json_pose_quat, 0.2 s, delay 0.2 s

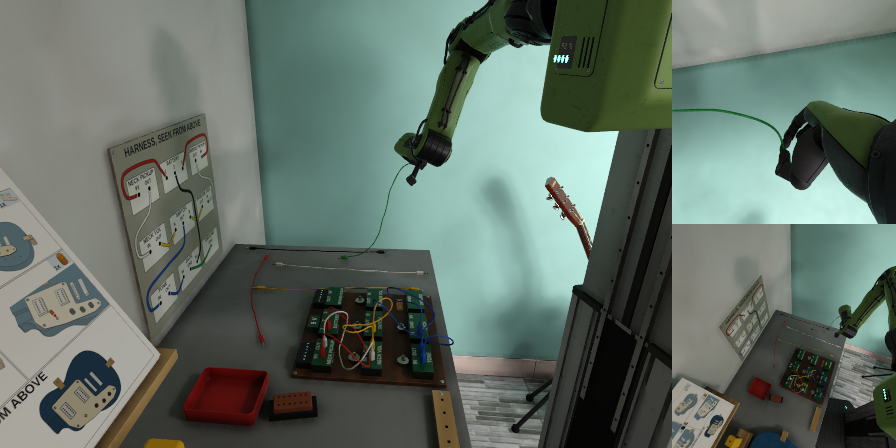R 125 -582 1113, -49 -64 -59, 51 -76 40, 0, tips 16 36 106, 20 55 109, 7 45 63, -10 43 55. Base. Camera 529 529 1412, -15 -91 -38, -99 17 -2
{"arm": {"position": [0.125, -0.582, 1.113], "rotation": [0.296, 0.875, 0.174, -0.342], "gripper": 0.000, "thumb": [0.016, 0.036, 0.106], "index": [0.020, 0.055, 0.109], "middle": [0.007, 0.045, 0.063], "ring": [-0.010, 0.043, 0.055]}, "base": [0.000, 0.000, 0.000]}

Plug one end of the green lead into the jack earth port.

{"arm": {"position": [0.173, -0.583, 1.134], "rotation": [0.341, 0.890, 0.161, -0.256], "thumb": [0.019, 0.046, 0.101], "index": [0.021, 0.045, 0.102]}}
